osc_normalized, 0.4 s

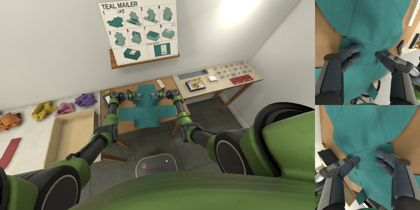R 654 -76 37, 28 55 -79, -35 -70 -62, 33, tips 0 -26 145, 12 25 147, -12 24 146. L 667 39 40, 14 -58 -80, 19 -78 60, 33, tips 0 26 146, 12 -25 146, -12 -24 146. Base. Camera 100 -13 851, 51 -10 -86, -19 -98 0

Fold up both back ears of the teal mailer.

[-0.022, 0.005, 0.075, -0.026, 0.010, -0.001, 0.31, 0.000, 0.000, 0.000, 0.000, -0.006, -0.006, 0.000, 0.000, 0.000, -0.024, 0.004, 0.040, 0.008, -0.002, -0.001, 0.47, 0.000, 0.000, 0.000, 0.000, 0.000, 0.000, 0.000, 0.000, 0.000, 0.000, 0.000, 0.000]
